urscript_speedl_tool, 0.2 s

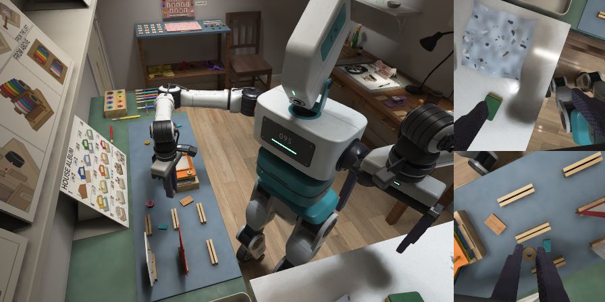R -171 745 642, 0 100 -1, -28 -1 -96, 21. L 325 509 355, 0 100 0, -68 0 73, 128. Base. Camera 912, 2 65 76, 100 -3 0

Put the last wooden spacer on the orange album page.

speedl(in_tool([-0.057, -0.131, 0.024, 0.01, -0.01, 0.71]), a=5) # right
rq_move(255) # right
speedl(in_tool([0.000, 0.000, 0.000, 0.00, 0.00, 0.00]), a=5) # left
rq_move(0) # left
set_base([0.000, 0.000, 0.00])
